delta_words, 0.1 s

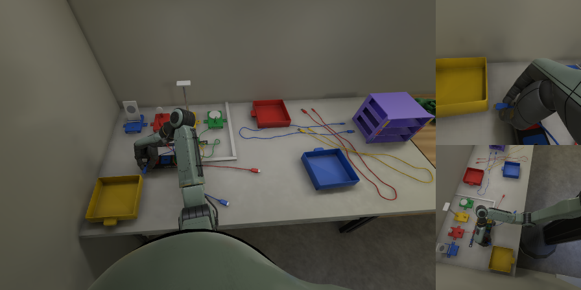R -287 686 435, -20 87 -46, -92 0 39, 1, tips 19 41 148, 22 68 150, 8 54 76, -13 51 68. Base. Head -17 51. Camera 720, 0 78 62, 100 0 0

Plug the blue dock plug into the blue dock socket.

R left 3 up 14 near 3 tipaway 5 tipright 2 close 1t502513496i502488495m500500500r500499501 B500500500 E501500
